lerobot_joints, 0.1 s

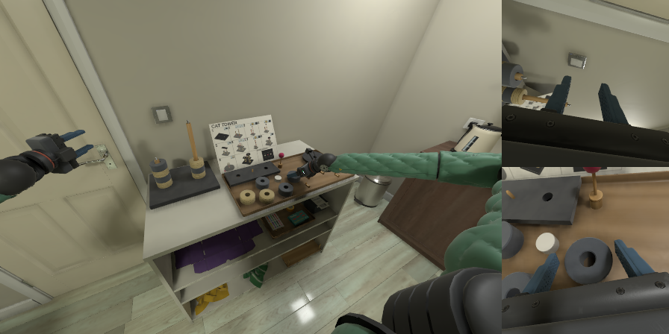R joints 99 83 -121 109 -109 21 16, 750 -550 912, 70 26 -67, 35 -94 0, 86. L joints 61 67 -57 119 15 -25 -25, 840 295 1221, 90 -43 0, 0 0 100, 44. Torso joints 691. Base. Head -22 34. Camera 142 -35 1468, 76 -31 -57, -38 -93 0
{"right_j1.pos": 99.3, "right_j2.pos": 83.5, "right_j3.pos": -120.9, "right_j4.pos": 109.0, "right_j5.pos": -108.8, "right_j6.pos": 21.4, "right_j7.pos": 15.6, "right_grip.pos": 78, "left_j1.pos": 60.6, "left_j2.pos": 67.0, "left_j3.pos": -56.9, "left_j4.pos": 119.1, "left_j5.pos": 15.4, "left_j6.pos": -24.7, "left_j7.pos": -24.8, "left_grip.pos": 40, "t1.pos": 691.1, "forward.pos": 0.0, "left.pos": 0.0, "turn_left.pos": 0.0, "pan.pos": -22.2, "tilt.pos": 34.1}

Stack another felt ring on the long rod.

{"right_j1.pos": 97.0, "right_j2.pos": 82.5, "right_j3.pos": -121.0, "right_j4.pos": 108.0, "right_j5.pos": -111.7, "right_j6.pos": 19.2, "right_j7.pos": 18.2, "right_grip.pos": 78, "left_j1.pos": 60.6, "left_j2.pos": 67.0, "left_j3.pos": -56.9, "left_j4.pos": 119.2, "left_j5.pos": 15.4, "left_j6.pos": -24.7, "left_j7.pos": -24.8, "left_grip.pos": 40, "t1.pos": 691.1, "forward.pos": 0.0, "left.pos": 0.0, "turn_left.pos": 0.0, "pan.pos": -22.1, "tilt.pos": 34.1}
